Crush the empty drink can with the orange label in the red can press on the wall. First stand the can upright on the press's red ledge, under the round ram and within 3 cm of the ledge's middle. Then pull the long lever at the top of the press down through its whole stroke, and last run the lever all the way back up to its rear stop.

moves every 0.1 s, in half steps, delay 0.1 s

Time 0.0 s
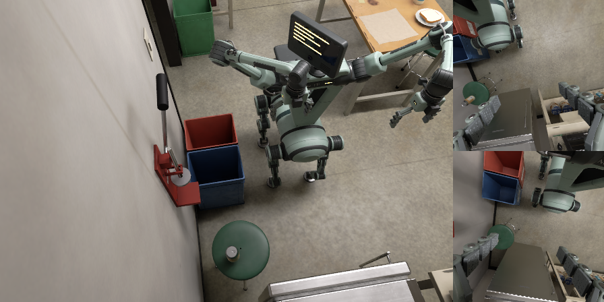C561 R551746422500600500599500514116e487709473 L661746410500600500599500514116e699708483

hold
R496506498498502500500
R491516493496504500500
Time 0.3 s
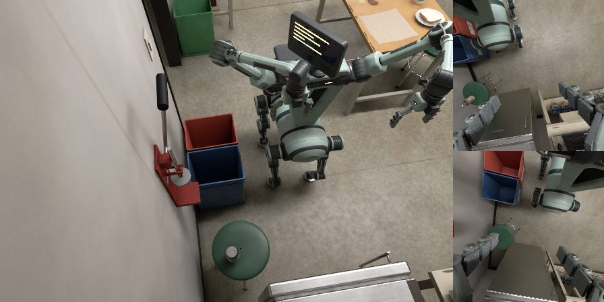C561 R551746422500600500599500514116e487709473 L661746410500600500599500514116e699708483

R479534486492506501500
R466554479486510501500
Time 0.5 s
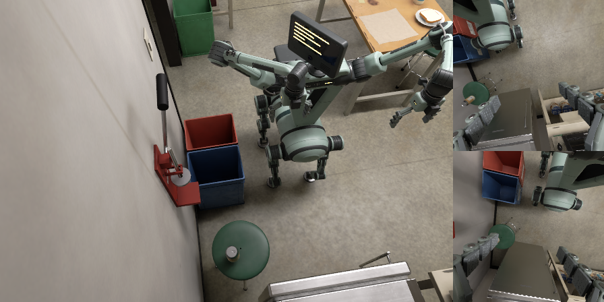C561 R550749421500600498599500512116e486710473 L662746410500600500599500514116e699708483

R456570472480514500500
R449582465478518500500
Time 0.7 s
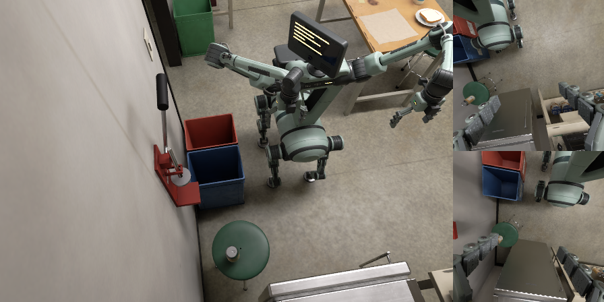C561 R547754419499600493600501509116e482714474 L662746410500600500599500514116e699708483

R447586463476518500500
R447586461476518498500
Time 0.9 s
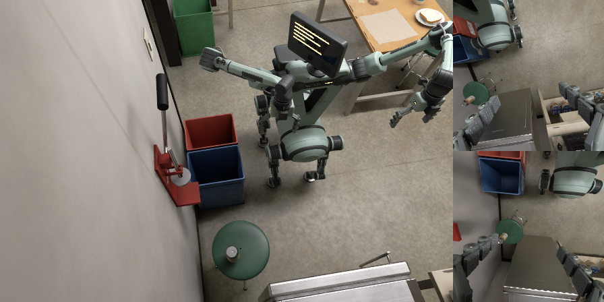C561 R540765414499599483600501500116e476720475 L662746410500600500599500514116e699708483

R447588461476520496500
R448588459476520494500
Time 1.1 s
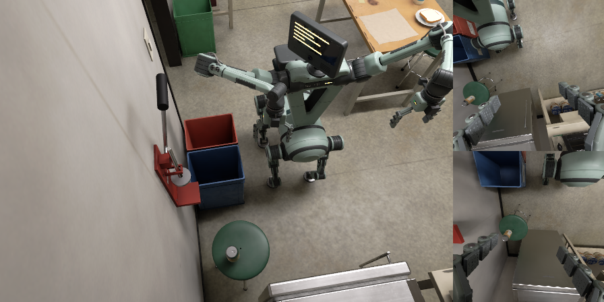C561 R534775410499597474600500493116e470728476 L662746410500600500599500514116e699708483

R450586457475520490500
R452588455475520488500
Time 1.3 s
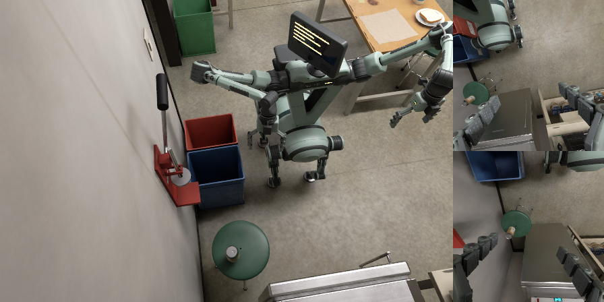C561 R528785405499594466599496486116e463738477 L662746410500600500599500514116e699708483

R458588452477522486500
R465588447479524486500
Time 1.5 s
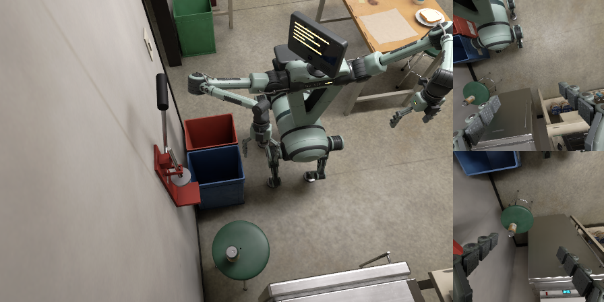C561 R523795400502590457597488479116e457756477 L661746410500600500599500514116e699708483

R471588441483526486500e505668484
R476588437485528489500
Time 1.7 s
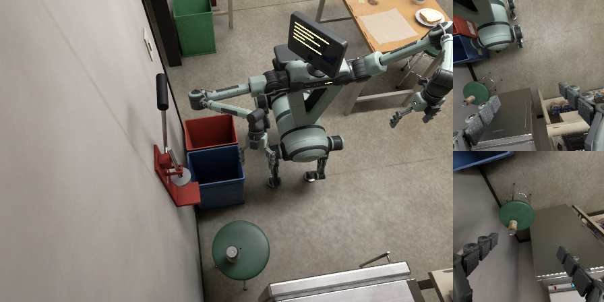C561 R520804394504587451594480472116e456779474 L661746410500600500599500514116e699708483

R482582438488526495500e506532499
R486574438490524499500e507522485
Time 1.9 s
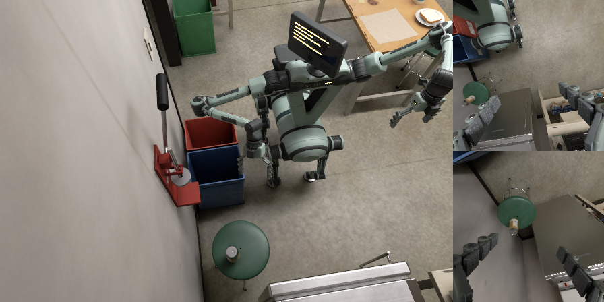C561 R518814387502584446590475464116e457791473 L661746410500600500599500514116e699708483

R486570438491524505500e519550464
R490578435491524509500e533572451
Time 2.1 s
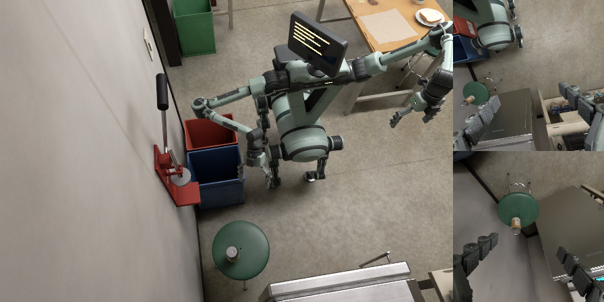C561 R516822381497583444586474457116e458793472 L662746410500600500599500514116e699708483

R492584431491524513500
R490586431490524519500
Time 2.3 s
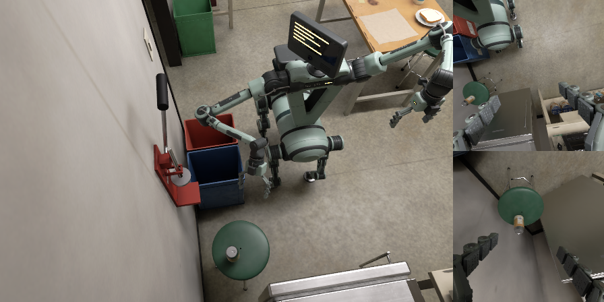C561 R516830373488581442583476450116e461801466 L661746410500600500599500514116e699708483

R488586433490522521500
R486586432490522523500
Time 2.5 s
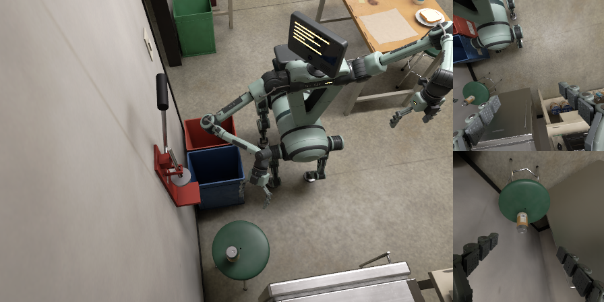C561 R515840365478577441580480444116e467810460 L661746410500600500599500514116e699708483

R488582439490522525500e545532450
R490568453492516521500e517474441
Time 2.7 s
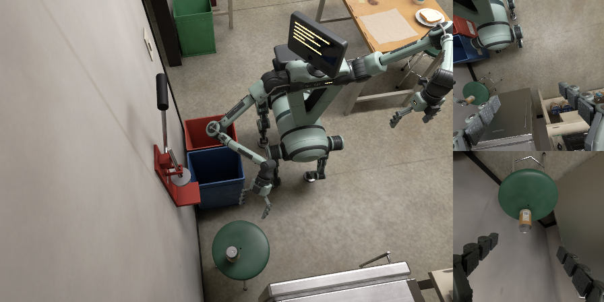C561 R514849358467573440577484438116e474818455 L661746410500600500599500514116e699708483

R489550463492512517500e502438440
R485544468493512515500e506430438
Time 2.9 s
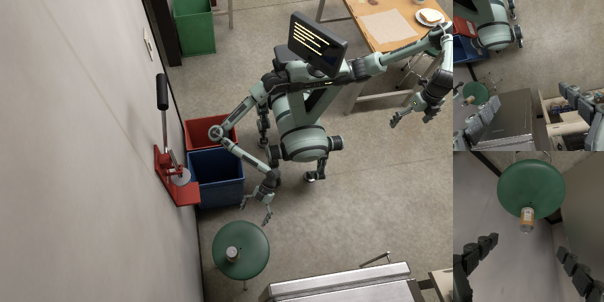C561 R514856353458568440574489434116e477816449 L662746410500600500599500514116e699708483

R483548468495512516500e518438435
R483554464494512518500e534448431
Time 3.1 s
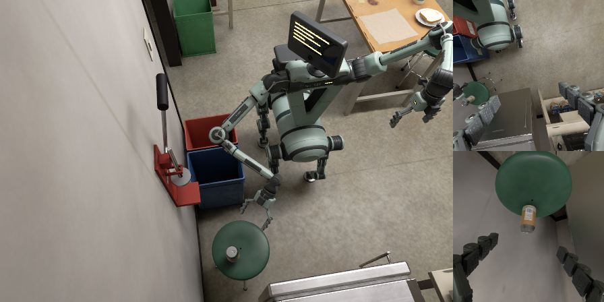C561 R513861350451563440572491431116e478809441 L662746410500600500599500514116e699708483

R486556461492512519500e553468431
R486552461492512519500e562486437
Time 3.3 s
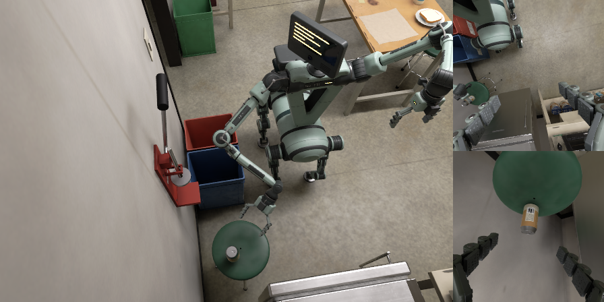C561 R511867345444558441569494428116e482804434 L661746410500600500599500514116e699708483

R487552463492512517500e565502448
R491542471495510514500e558510461
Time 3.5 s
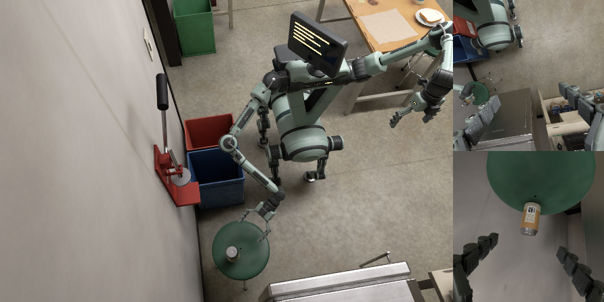C561 R510873341437551442566497425116e489802426 L661746410500600500599500514116e699708483

R496528482497506510500e540510478
R497516492e521506488
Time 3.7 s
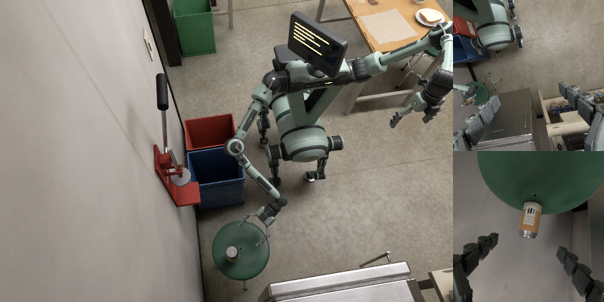C561 R509877338432547443563498423116e495803422 L661746410500600500599500514116e699708483

R498508498500500502500
R500502500500500500500
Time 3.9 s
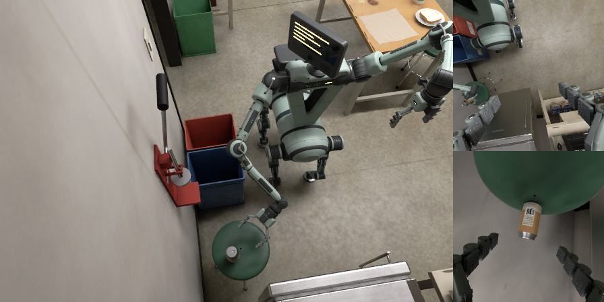C561 R508878337431546443563499422116e498804420 L662746410500600500599500514116e699708483

hold
hold
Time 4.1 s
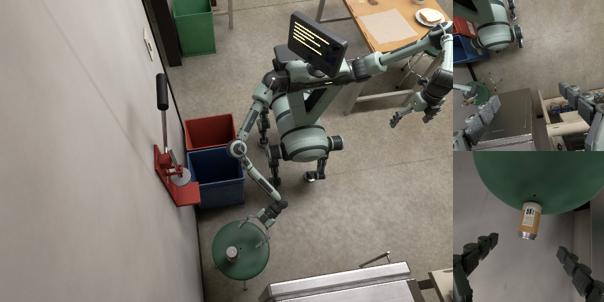C561 R509878337431545443563499422116e498804420 L662746410500600500599500514116e699708483

R492508495502504498482
R485516487502508496500e515498491
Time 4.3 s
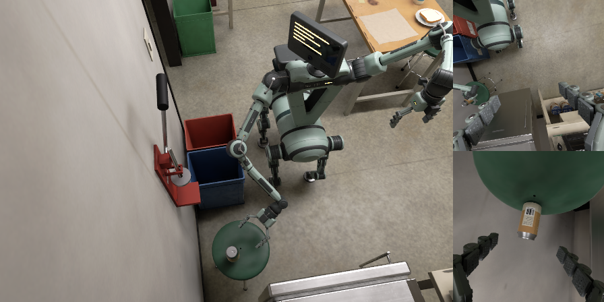C561 R509878337431546444563499422116e498804420 L662746410500600500599500514116e699708483

R474528474505510494500e530496481
R465536465507514495500e545494474
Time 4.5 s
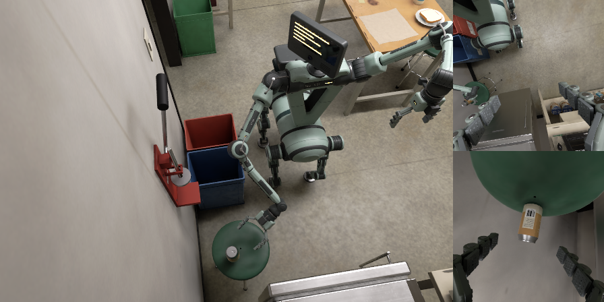C561 R506881335430548447560499420116e500804419 L661746410500600500599500514116e699708483

R463536464505512494500e546496476
R463532466503508494500e538504485
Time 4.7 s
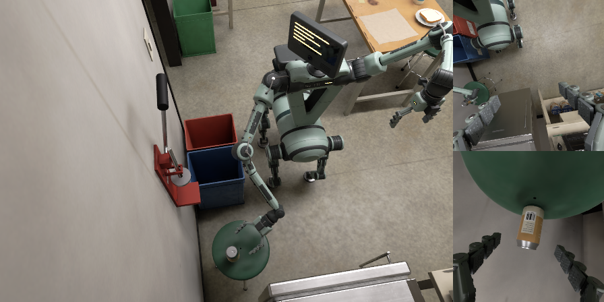C561 R502885331428550452555500416103e505804416 L661746410500600500599500514116e699708483

R463530470e527514494
R462530474
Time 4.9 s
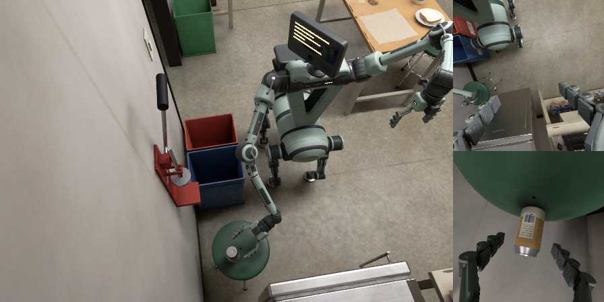C561 R498888327427551454553499415098e510804415 L661746410500600500599500514116e699708483

R462528476
R464526479
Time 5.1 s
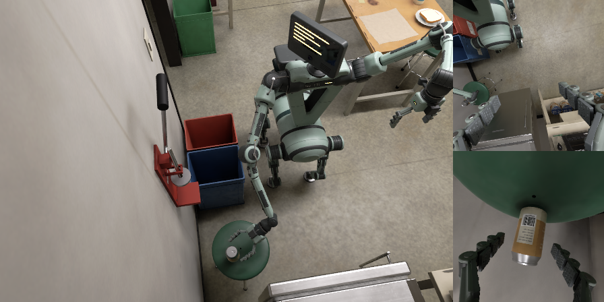C561 R493892324427552455553499415098e513807414 L662746410500600500599500514116e699708483

R471522483
R483514490
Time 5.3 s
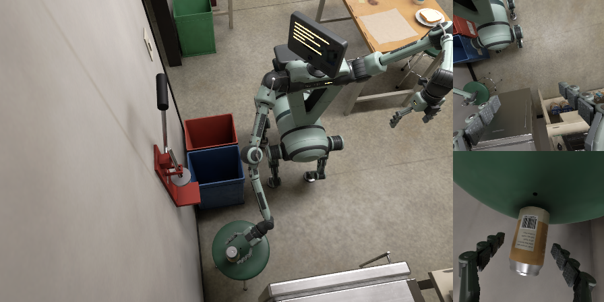C561 R490894322427552455553499415098e515810415 L661746410500600500599500514116e699708483

R492506495
hold
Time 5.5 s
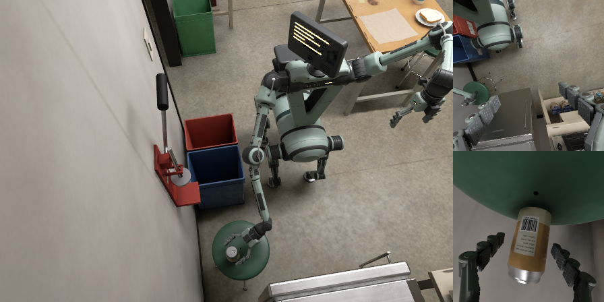C561 R488895321428552454553499415098e517812415 L661746410500600500599500514116e699708483

hold
hold
R500500500500500500460
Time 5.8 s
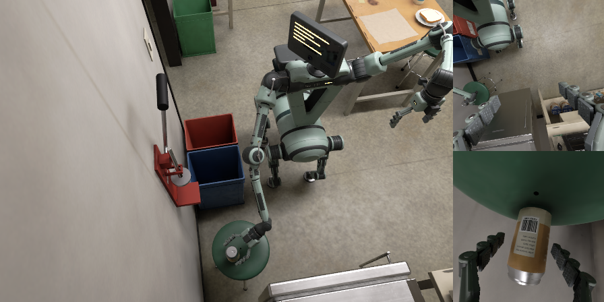C561 R488895321428552454553499415098e518812415 L661746410500600500599500514116e699708483

R500500500500500500460
R500500500500500500460
R500500500500500500461
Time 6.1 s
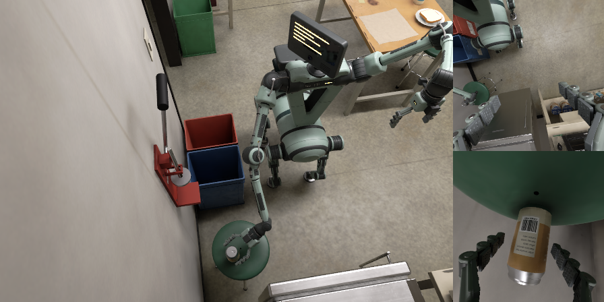C561 R488895321428552454553499415096e517812415 L661746410500600500599500514116e699708483

hold
hold
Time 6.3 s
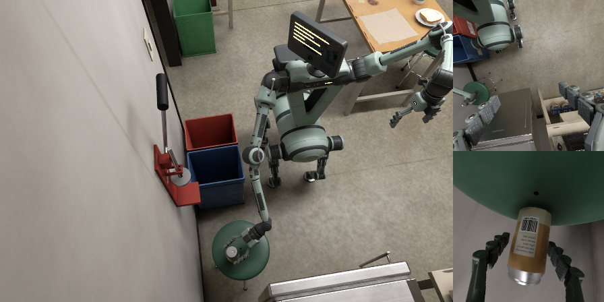C561 R488895321428552454553499415074e517812415 L661746410500600500599500514116e699708483

hold
hold
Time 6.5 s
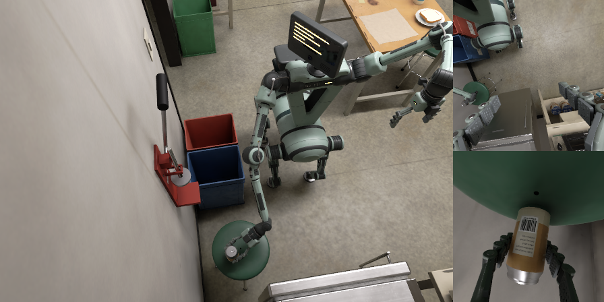C561 R488895321428552454553499415063e517812415 L661746410500600500599500514116e699708483

R500500500500500500494
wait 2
R502488500
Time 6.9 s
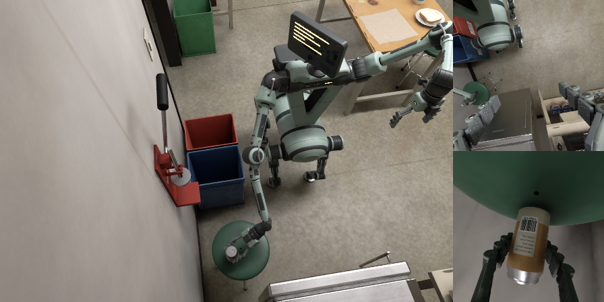C561 R488895321428552454553499415063e517812415 L661746410500600500599500514116e699708483

R504474502
R504454504
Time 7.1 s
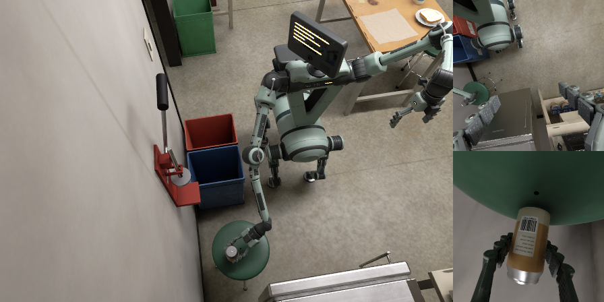C561 R488894321428552454553499415063e517811415 L661746410500600500599500514116e699708483

R503436508
R501422512500502500500
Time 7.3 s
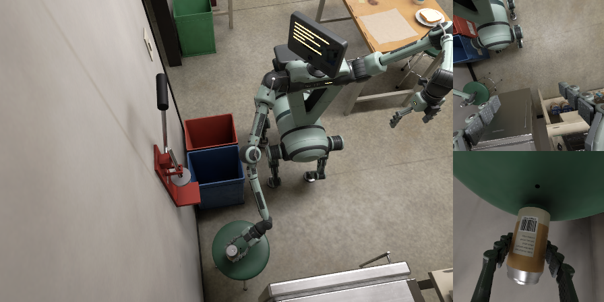C561 R489890321428552454553499415063e512807415 L661746410500600500599500514116e699708483

R498414518
R494406524
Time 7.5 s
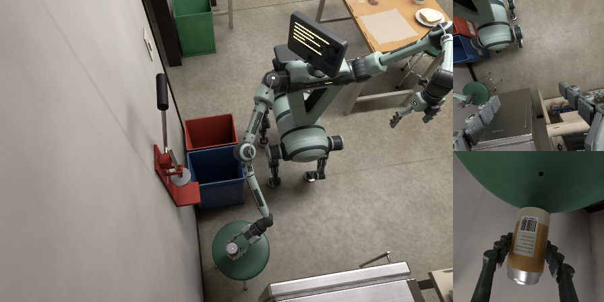C561 R489881323428552454553499415063e506800415 L661746410500600500599500514116e699708482

R489402529502504502500
R487398533
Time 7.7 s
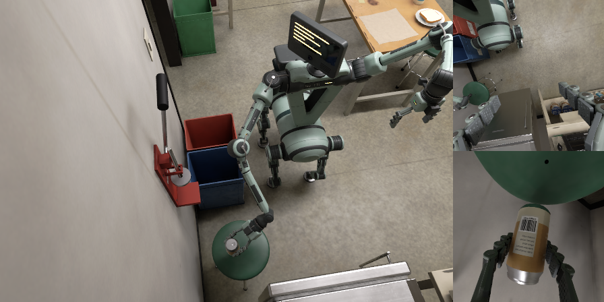C561 R489871325428552454553499415063e499793417 L661746410500600500599500514116e699708482

R485398533500504502500
R483398533500504502500
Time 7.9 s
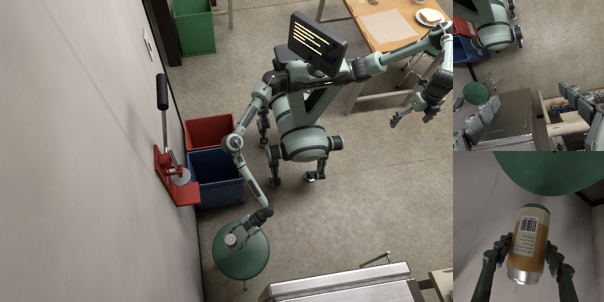C561 R487860329427551455552499415063e492787419 L662746410500600500599500514116e699708482

R485398535500504502500
R487398535500504502500
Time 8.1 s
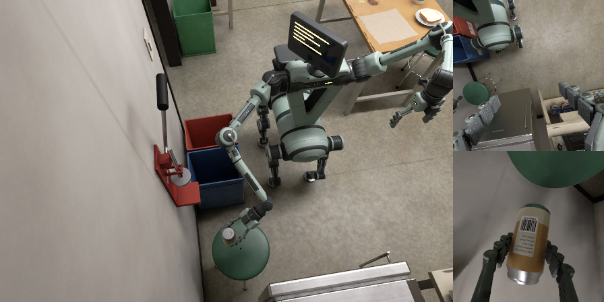C561 R486849333427551455552499414063e486781423 L661746410500600500599500514116e699708482

R485398533500504504500
R485398533
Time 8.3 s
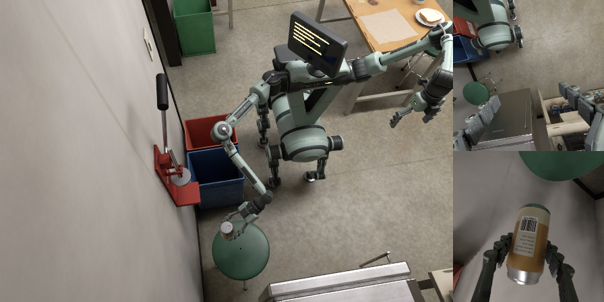C561 R484838337426551456551499414063e481776427 L661746410500600500599500514116e699708482

R485398533500504502500
R485398535
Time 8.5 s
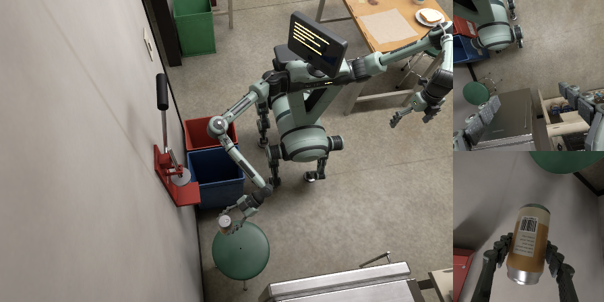C561 R483826340425550456550499414063e478772431 L661746410500600500599500514116e699708482

R485400535500504502500
R485400533
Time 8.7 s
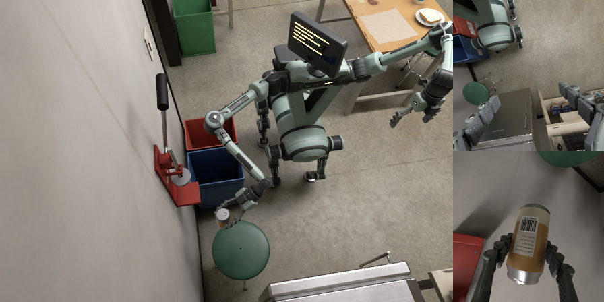C561 R481815344425550457550499413063e474769435 L661746410500600500599500514116e699708482

R487404531502504502500
R487418527502504502500
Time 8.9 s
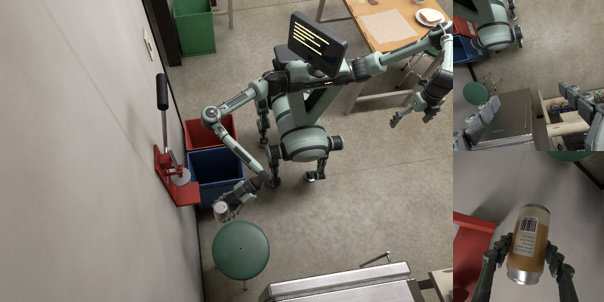C561 R480804348424549457549499413063e471767439 L661746410500600500599500514116e699708482

R490436521500504502500
R493458513e497486508
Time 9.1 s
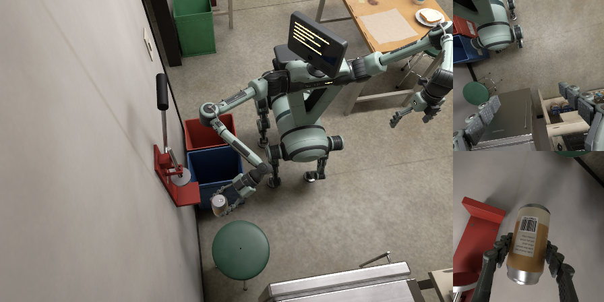C561 R479795351424549458548500412063e470764441 L662746410500600500599500514116e699708482

R497476508e500486504
R500488504
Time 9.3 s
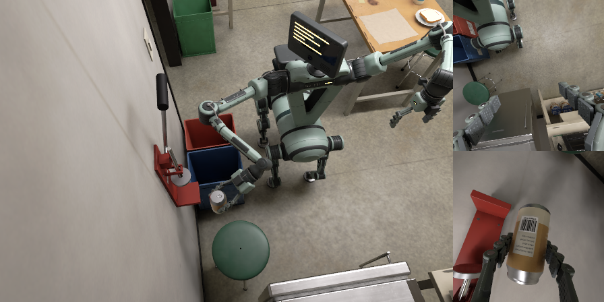C561 R478790353423549459547500412063e470763443 L661746410500600500599500514116e699708482

hold
hold
